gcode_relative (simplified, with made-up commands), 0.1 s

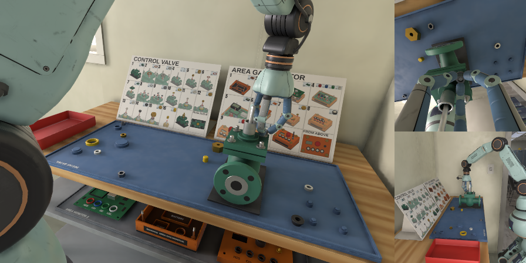R 445 -232 1026, 0 1 -100, -66 -75 -1, 17, tips 0 -15 146, 14 8 146, -15 9 146. Base. Camera -106 -242 1238, 86 30 -41, 36 -93 6

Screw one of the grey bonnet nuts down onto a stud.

G91 G1 X0.1 Y0.0 Z0.6 A0.0 B0.0 C10.4 S28.5
M100 (thumb) 0.0 -2.8 0.0
M100 (index) 2.6 2.3 0.1
M100 (middle) -2.9 1.2 0.1
